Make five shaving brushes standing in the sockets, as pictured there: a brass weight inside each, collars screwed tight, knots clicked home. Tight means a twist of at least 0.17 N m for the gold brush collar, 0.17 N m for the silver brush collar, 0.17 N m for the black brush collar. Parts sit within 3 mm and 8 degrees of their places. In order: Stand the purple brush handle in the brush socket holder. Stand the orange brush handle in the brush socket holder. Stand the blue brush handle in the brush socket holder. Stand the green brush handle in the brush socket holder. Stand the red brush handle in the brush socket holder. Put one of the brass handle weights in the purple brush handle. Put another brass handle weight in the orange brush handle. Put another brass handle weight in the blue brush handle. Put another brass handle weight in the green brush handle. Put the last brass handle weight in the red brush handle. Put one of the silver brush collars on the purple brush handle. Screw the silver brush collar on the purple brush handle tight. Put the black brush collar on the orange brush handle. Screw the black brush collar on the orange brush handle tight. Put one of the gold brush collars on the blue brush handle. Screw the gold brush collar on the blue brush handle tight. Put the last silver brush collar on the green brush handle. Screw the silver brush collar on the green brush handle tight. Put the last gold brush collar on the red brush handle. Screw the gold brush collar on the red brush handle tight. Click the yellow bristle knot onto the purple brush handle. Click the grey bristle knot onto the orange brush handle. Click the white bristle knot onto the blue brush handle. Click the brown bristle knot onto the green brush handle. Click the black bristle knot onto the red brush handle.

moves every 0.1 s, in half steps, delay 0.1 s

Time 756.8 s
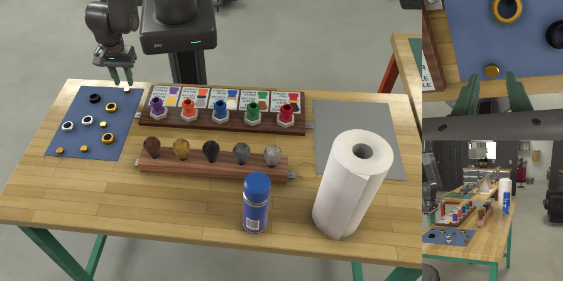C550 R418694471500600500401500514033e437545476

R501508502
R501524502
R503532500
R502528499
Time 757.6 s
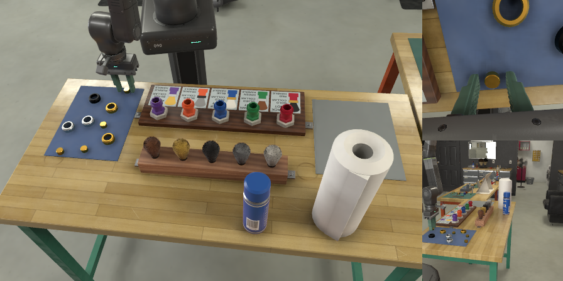C550 R418701471500600500401500514021e434551469

hold
hold
R501500502498500501495
hold
R501500502500500500500
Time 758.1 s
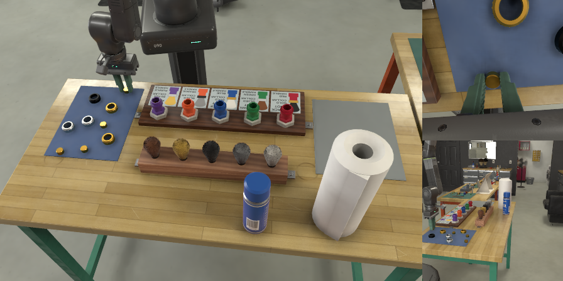C550 R418701471500600500401500514018e435551469

hold
hold
R507478499
R518456493
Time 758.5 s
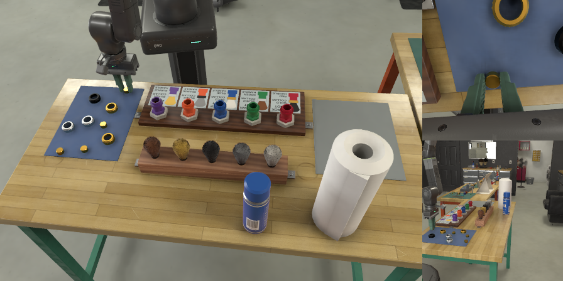C550 R418701471500600500401500514018e436550470

R539448478
R561450461
R578456453
R584462450
